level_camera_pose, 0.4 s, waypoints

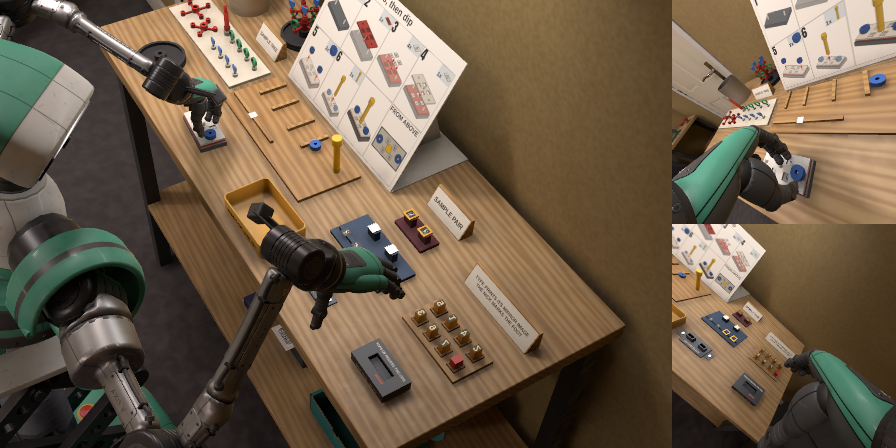R 32 1030 770, 0 100 0, 79 0 61, 96, tips 15 -12 123, 21 106 124, 4 106 125, -13 107 122, -28 104 102. L -249 1238 1374, 0 100 1, -37 1 -93, 32, tips 15 -24 125, 23 -70 126, 6 -70 125, -10 -40 66, -21 -39 60. Base. Camera 1292, 1 75 67, 100 -1 0
R508757442500600500579500561096t500500500i500500500m500500500r500500500l500500500 L438809594500600501463501407032t500500500i500500500m500500500r500500500l500500500 B500500500

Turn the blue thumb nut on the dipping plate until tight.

R508757443 L439811593500600501463500407013t500491500i500509500m500510500
